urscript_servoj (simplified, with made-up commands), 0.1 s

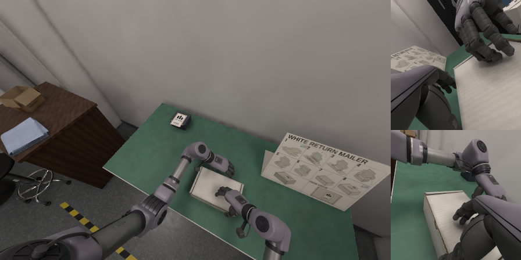R joints -7 3 113 -138 86 146, 349 -52 944, -19 25 -95, 70 71 5, 70, tips 17 6 125, 25 91 126, 5 92 125, -15 89 122, -35 80 111. L joints 20 -4 68 -132 84 94, 498 -4 909, 3 -25 -97, -10 96 -26, 83, tips 15 2 124, 25 -96 125, 5 -95 125, -15 -96 121, -38 -95 107. Torso joints 545. Base. Camera 226 32 1649, 52 25 -81, 44 -90 0
right: servoj([-0.1177, 0.0446, 1.9745, -2.4168, 1.5095, 2.5479])
right: rq_move(68)
right: set_thumb([0.017, 0.006, 0.125])
right: set_index([0.025, 0.091, 0.126])
right: set_middle([0.005, 0.092, 0.125])
right: set_ring([-0.015, 0.089, 0.122])
right: set_little([-0.035, 0.080, 0.111])
left: servoj([0.3576, -0.0756, 1.1949, -2.3104, 1.4597, 1.6373])
left: rq_move(35)
left: set_thumb([0.015, 0.002, 0.124])
left: set_index([0.025, -0.096, 0.125])
left: set_middle([0.005, -0.095, 0.125])
left: set_ring([-0.015, -0.096, 0.121])
left: set_little([-0.038, -0.095, 0.107])
set_torso([0.545])
set_base([0.000, 0.000, 0.0000])

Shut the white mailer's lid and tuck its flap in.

right: servoj([-0.0987, 0.0458, 1.9926, -2.4225, 1.5595, 2.5851])
right: rq_move(67)
right: set_thumb([0.018, 0.006, 0.125])
right: set_index([0.024, 0.091, 0.126])
right: set_middle([0.005, 0.091, 0.125])
right: set_ring([-0.015, 0.085, 0.122])
right: set_little([-0.035, 0.084, 0.110])
left: servoj([0.3823, -0.0719, 1.2168, -2.3091, 1.4892, 1.6718])
left: set_middle([0.005, -0.096, 0.125])
set_base([0.000, 0.000, -0.0001])
